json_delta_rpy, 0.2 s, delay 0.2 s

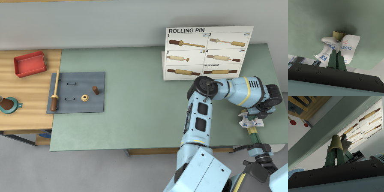R 442 89 42, 71 68 -19, -56 71 43, 7. L 490 133 63, -13 -14 -98, 69 -73 1, 3. Base. Camera -76 362 1097, 29 23 -93, 63 -78 0

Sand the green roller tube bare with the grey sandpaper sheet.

{"right": {"position": {"x": -1.4, "y": 0.8, "z": 0.4}, "rotation": {"roll": -1.2, "pitch": -1.0, "yaw": 0.4}, "grip": 0.20}, "left": {"position": {"x": -1.8, "y": -0.4, "z": 0.3}, "grip": 0.06}}
